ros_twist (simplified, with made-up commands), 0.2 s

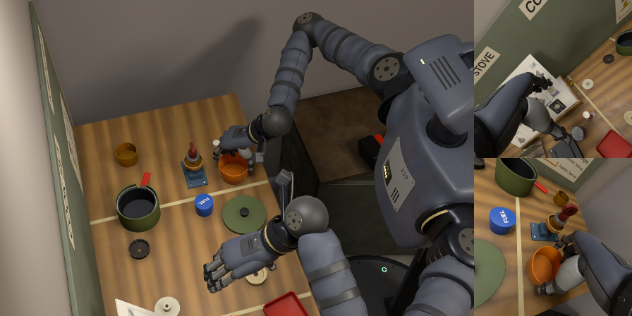R 441 -261 54, 0 0 -100, 91 -41 0, 53, tips 15 -1 125, 15 92 126, 6 43 73, -10 40 65, -21 39 59. L 480 185 329, 0 0 -100, -100 0 0, 96, tips 15 12 123, 21 -106 124, 4 -106 125, -13 -107 122, -28 -104 102. Base. Camera 561 717 1425, -8 -58 -81, -99 12 1

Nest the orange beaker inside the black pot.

right_twist: {linear: {x: 0.000, y: 0.000, z: 0.000}, angular: {x: 0.00, y: 0.00, z: 0.00}}
right_gripper: {position: 0.037}
right_thumb: {thumb_x: 0.000, thumb_y: 0.015, thumb_z: 0.001}
right_index: {index_x: 0.000, index_y: -0.015, index_z: 0.002}
right_middle: {middle_x: 0.000, middle_y: 0.000, middle_z: -0.006}
right_ring: {ring_x: 0.000, ring_y: 0.000, ring_z: -0.005}
right_little: {little_x: 0.001, little_y: 0.001, little_z: -0.007}
left_twist: {linear: {x: 0.000, y: 0.000, z: 0.000}, angular: {x: 0.00, y: 0.00, z: 0.00}}
left_gripper: {position: 0.096}
left_thumb: {thumb_x: 0.000, thumb_y: 0.000, thumb_z: 0.000}
left_index: {index_x: 0.000, index_y: 0.000, index_z: 0.000}
left_middle: {middle_x: 0.000, middle_y: 0.000, middle_z: 0.000}
left_ring: {ring_x: 0.000, ring_y: 0.000, ring_z: 0.000}
left_little: {little_x: 0.000, little_y: 0.000, little_z: 0.000}
cmd_vel: {linear: {x: 0.000, y: 0.000}, angular: {z: 0.00}}
